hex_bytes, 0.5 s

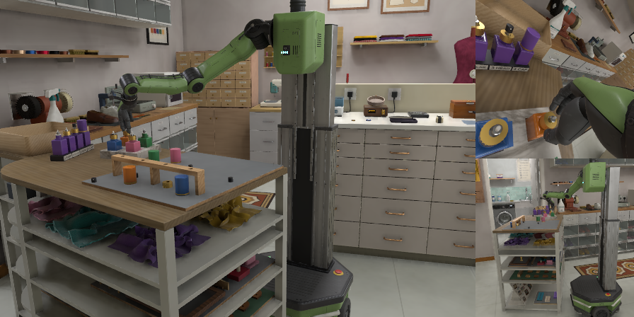R -481 279 1719, 7 100 4, -50 0 87, 36, tips 15 22 124, 24 72 125, 6 73 125, -10 40 66. Base. Camera 1260, 0 24 97, 100 2 0

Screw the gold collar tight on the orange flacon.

8078018597EB7A26E0A6A8027F18018008008008007F2801800800800800800800
